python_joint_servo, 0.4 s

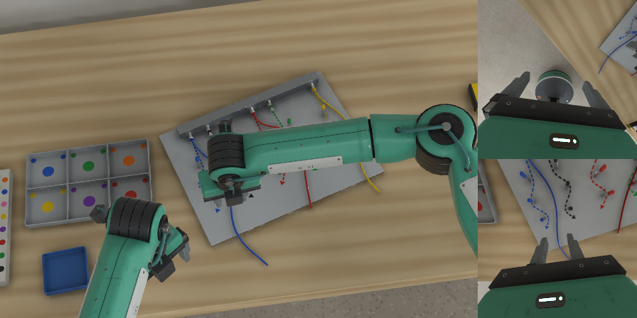R joints 99 27 -104 76 -89 81 -100, 729 -169 883, 14 -7 -99, -51 -86 -1, 40. L joints 109 21 -96 80 -73 95 -122, 645 72 1024, 0 0 -100, 0 -100 0, 110. Torso joints 518. Camera 111 292 2277, 41 -33 -85, -70 -71 -6
right.servo_j([1.733, 0.466, -1.807, 1.326, -1.549, 1.408, -1.748])
right.gripper.move(0.040)
left.servo_j([1.902, 0.369, -1.668, 1.392, -1.275, 1.649, -2.121])
left.gripper.move(0.110)
torso.move(0.518)

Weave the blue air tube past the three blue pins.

right.servo_j([1.639, 0.433, -1.785, 1.197, -1.462, 1.416, -1.727])
right.gripper.move(0.026)
left.servo_j([1.903, 0.370, -1.667, 1.394, -1.274, 1.650, -2.120])
